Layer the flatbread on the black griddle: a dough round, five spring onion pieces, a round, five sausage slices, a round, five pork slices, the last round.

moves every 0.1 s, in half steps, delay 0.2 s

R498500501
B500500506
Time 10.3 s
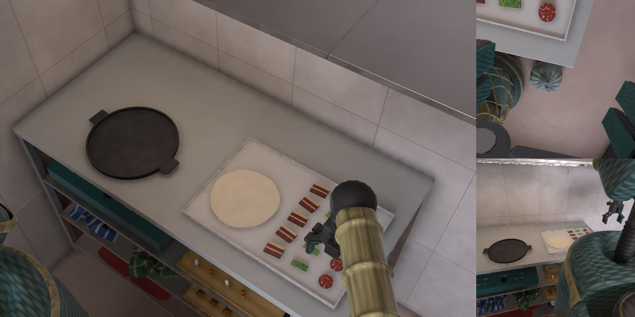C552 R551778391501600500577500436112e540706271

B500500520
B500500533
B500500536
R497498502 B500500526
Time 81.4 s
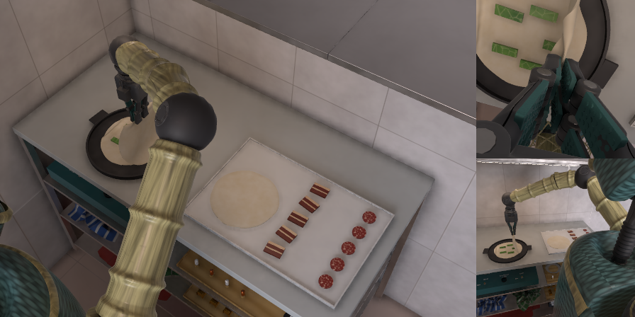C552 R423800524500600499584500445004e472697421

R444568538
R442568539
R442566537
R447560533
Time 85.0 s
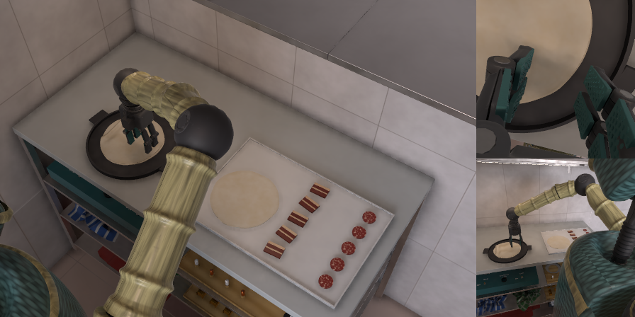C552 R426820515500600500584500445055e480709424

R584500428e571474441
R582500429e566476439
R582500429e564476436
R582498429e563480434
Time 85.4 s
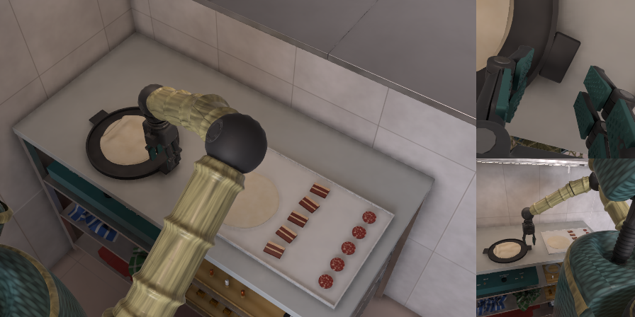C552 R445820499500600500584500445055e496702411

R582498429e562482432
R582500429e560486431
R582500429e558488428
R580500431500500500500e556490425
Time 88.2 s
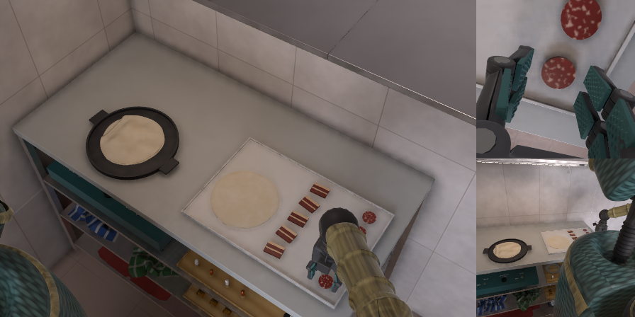C552 R552827407500600500584500445055e550711301

hold
hold
R497498502
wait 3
R504510499
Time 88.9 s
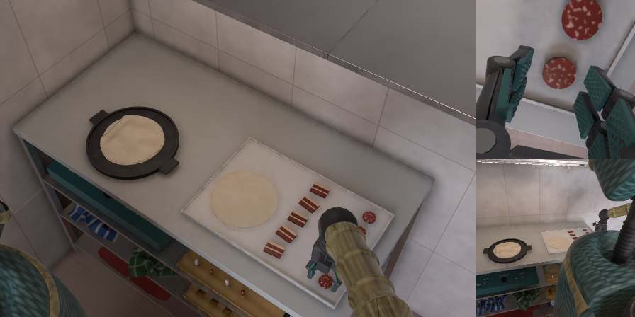C552 R552826407500600500584500445055e550711301

R507520500e507516502
R506522501e507516502
R503520500500498500491e505510506
R498514501e504506505
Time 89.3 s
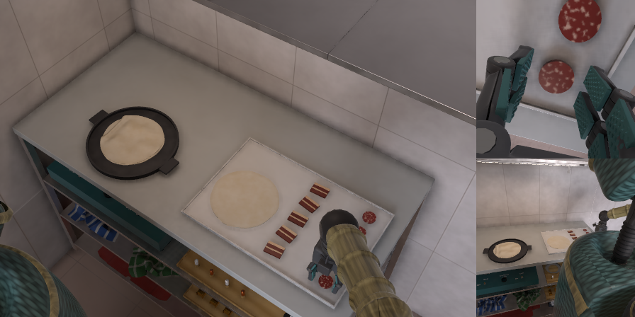C552 R553829407500600500584500445055e551712302

R498506501e501502502
R498504501500500500488
hold
hold
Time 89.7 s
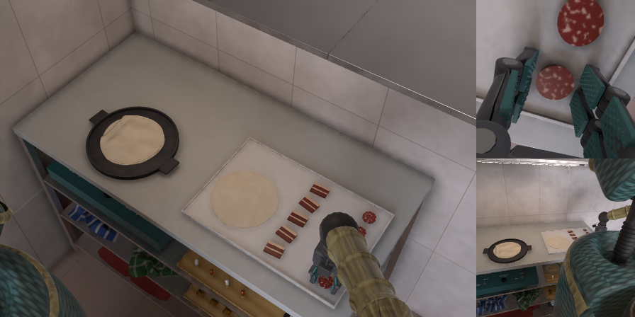C552 R553831407500600500584500446043e551714303

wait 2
R499496498
R500486500
R495472504
R489462509
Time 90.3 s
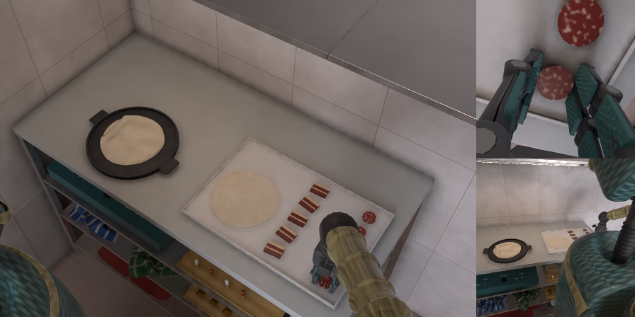C552 R553831407500600500584500446035e551713302

R481464515
R479472519
R487484513
R495494504
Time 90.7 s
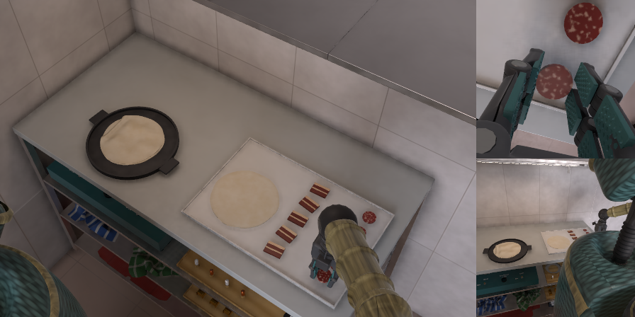C552 R551825409500600500584500446035e550710302

hold
hold
R498500501
hold
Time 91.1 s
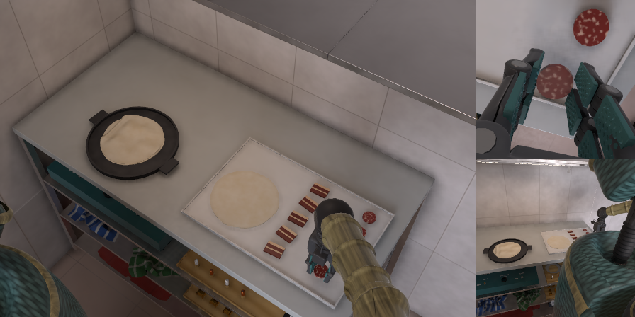C552 R550823410500600500584500446035e549708304

R492498506e502504503
R476498518
R457496536
R437492556e491474567
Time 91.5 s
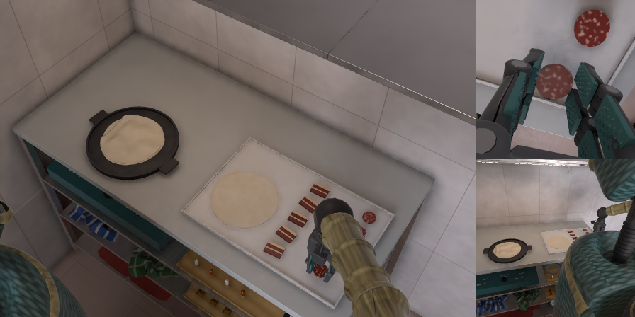C552 R549822411500600500584500446035e549709304

R423492567e488474580
R417494569e483472589
R415494570e479474591
R416494572e477476591
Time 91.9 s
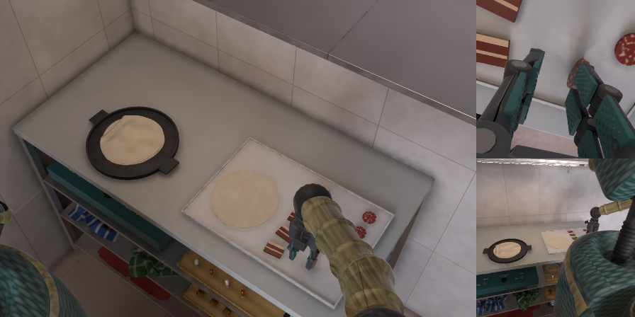C552 R537822422500600499584499446035e547704318

R416494572e474480591
R416494572e471484590
R416498572e467488591
R415498573e464490591
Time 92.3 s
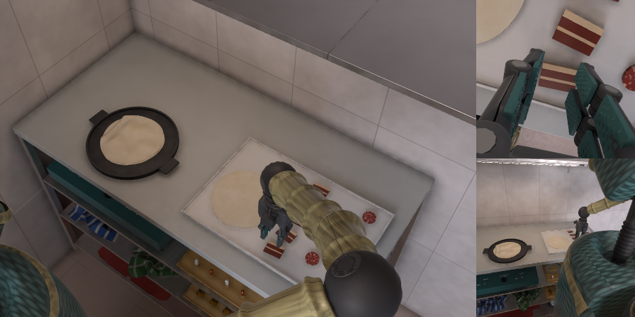C552 R518820437500600499584499446035e542698339

R416498572e461492590
R418498573e459494587
R416500572e456498587
R418500573e453500584
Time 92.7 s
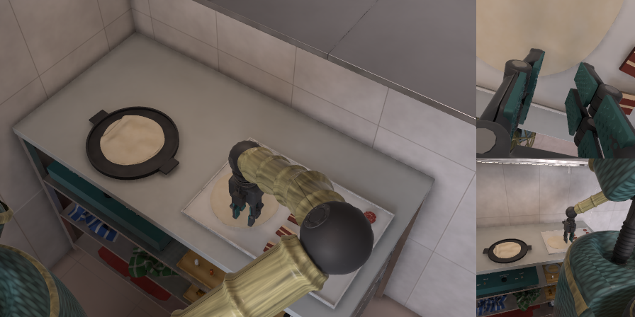C552 R500820453500600499584499446035e534695359

R416500572e452504582
R416500572e450506579
R418498573e446508577
R418498573e444512575
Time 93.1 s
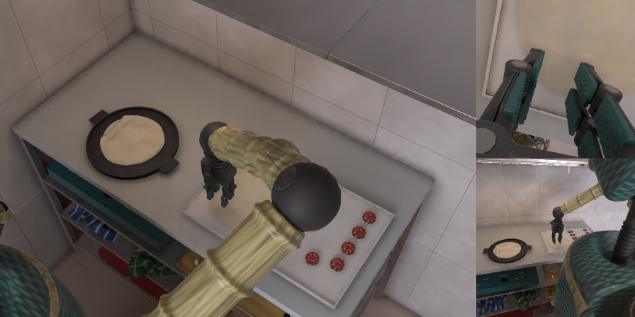C552 R481820469500600499584500446035e523695378

R416498572e444512571
R418500571502502499500e441516571
R416500572e440518569
R416500572e437520566
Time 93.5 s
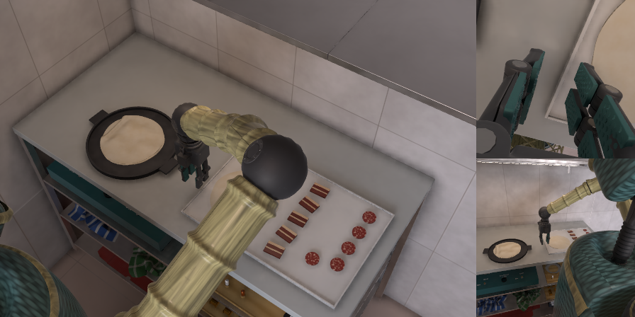C552 R463820485500600499584500446035e511697395

R416500572e436522564
R418500571e435526560
R418500573e432528560
R418500573e430530556
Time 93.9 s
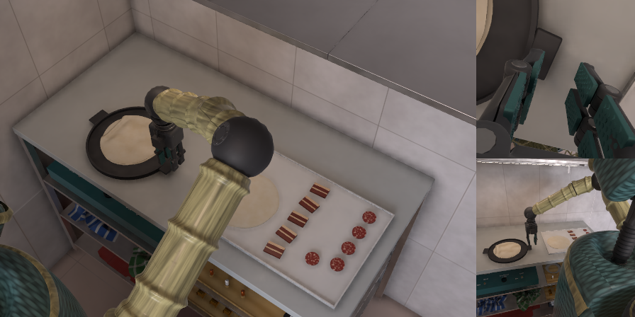C552 R445820501500600499584499445035e497702410

R416500572e426532554
R418502571e423536551
R418502571e422540550
R420506569e423544547
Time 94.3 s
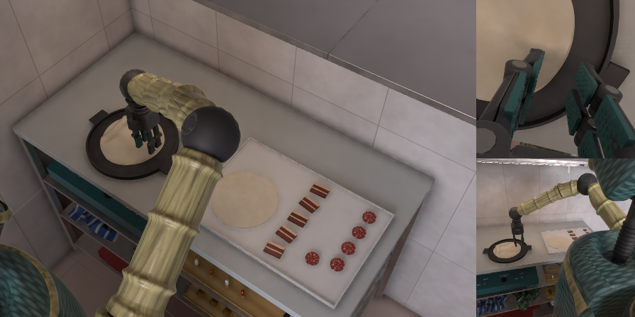C552 R427820516500600499584499445035e481709423

R429516562e429548542
R447530549
R468538530
R487534513
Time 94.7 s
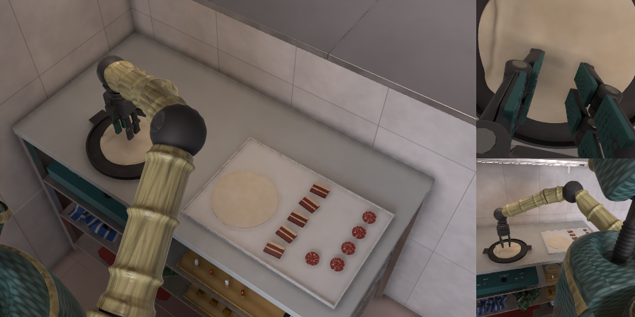C552 R409822531500600499584499445035e464719434

R498524501
hold
R502502499
hold
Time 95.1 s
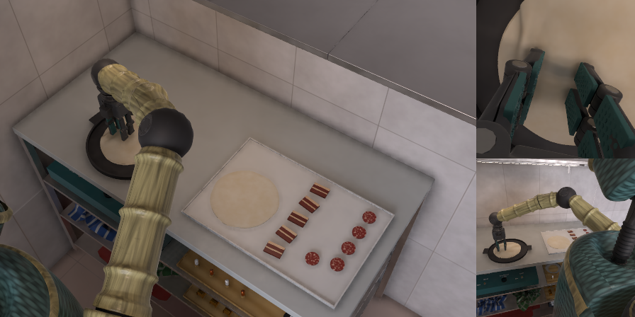C552 R405829535500600500584500445035e459725437

hold
hold
hold
hold
R502500499
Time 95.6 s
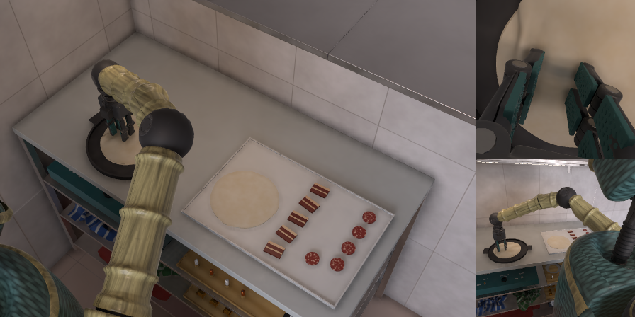C552 R405829535500600500584500445035e459725437

hold
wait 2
R503478498
R513458490
R538456468e548458473
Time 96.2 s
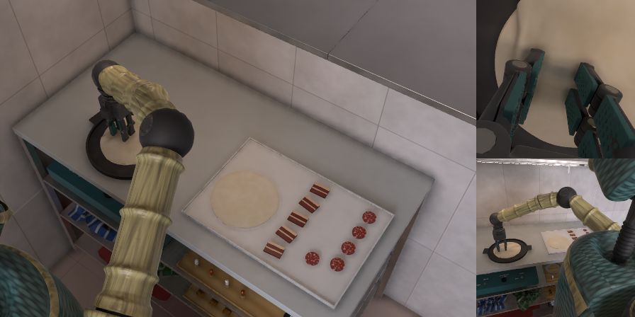C552 R405829535500600500584500445035e459725437

R564468446500500500520e574452461
R584482435e585452453
R588492430e585458450
R589498429
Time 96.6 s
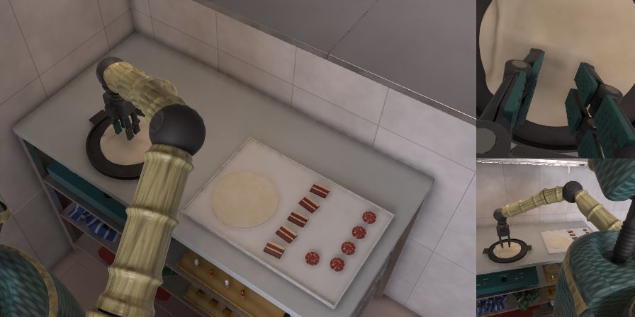C552 R413821529500600501584500445040e468716432

R589500429
R589500429e577470443
R589500429e579478442
R589500429e574478438
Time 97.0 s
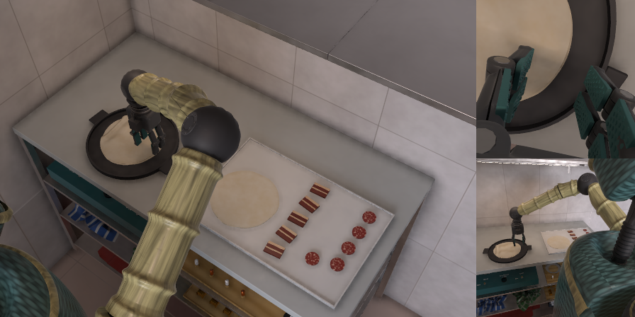C552 R432820513500600501584500445055e485707420

R588500430e568478438
R586500429e566480434
R588500430e564482433
R588500430498500501500e563486431
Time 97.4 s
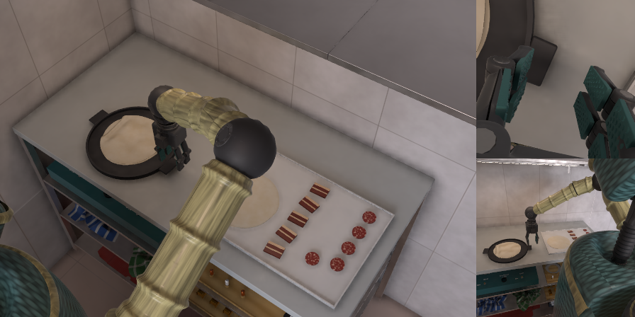C552 R451820498500600501584500445055e502701406

R588500430e561488428
R588500430e558492425
R588498430e556494425
R588500430e554496423
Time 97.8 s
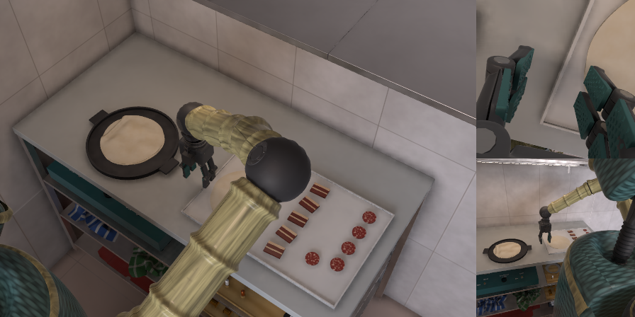C552 R471820483500600501584501445055e516698391

R588500430e550498421
R586498431e546500419
R586500431e545504417
R587500433e544506416
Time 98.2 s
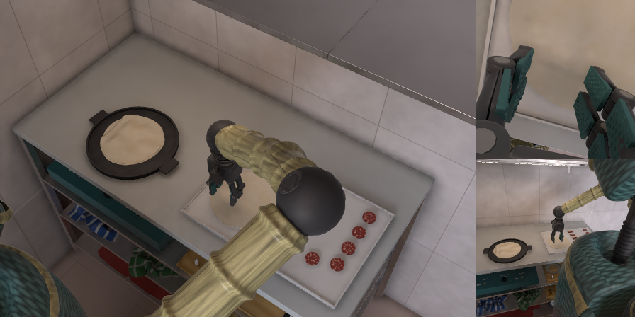C552 R490820467500600501584501445055e528697373

R586500431e541508416
R586500431e537510414
R586498431e533512412
R586500431e530514411
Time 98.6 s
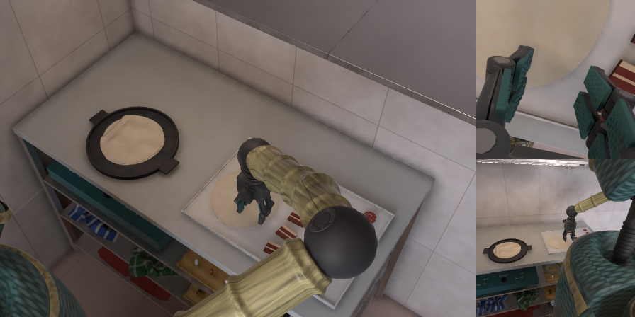C552 R509820452500600501584501445055e538698354

R587500433e527516414
R584502433e524520416
R581504435e520522421
R569512445e517524437
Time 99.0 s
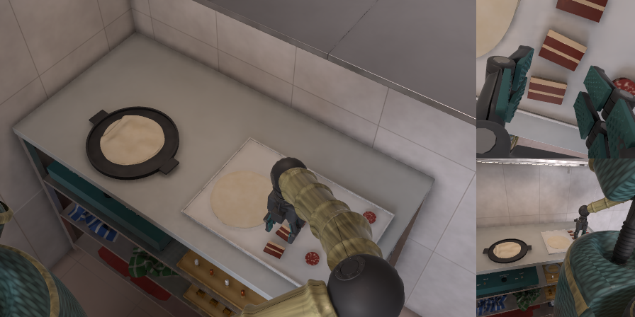C552 R529820437500600501584501445055e545702334

R552520460
R531526478
R511524491
R500514497
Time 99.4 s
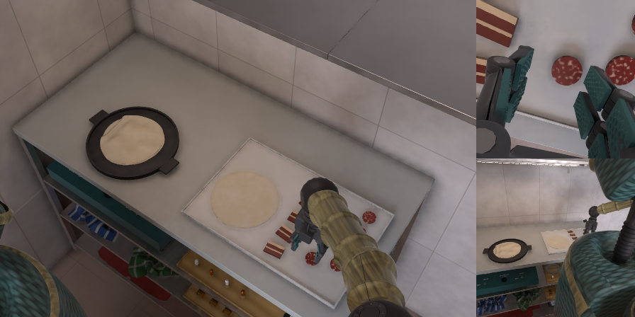C552 R544823424500600500584501445055e549707319

hold
R498498501
hold
hold
